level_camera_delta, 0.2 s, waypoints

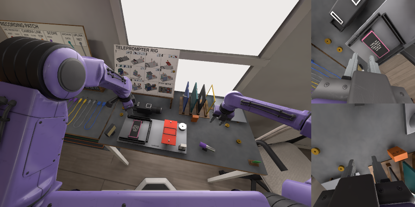R 375 625 354, 0 100 -1, -93 0 36, 44. L -159 572 394, -1 100 -1, 43 0 -91, 29. Base. Head 0 52. Camera 1529, 0 78 62, 100 0 0

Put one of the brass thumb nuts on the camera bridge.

R609542519501505499500 L500500500500501499500 B500500499 E503500
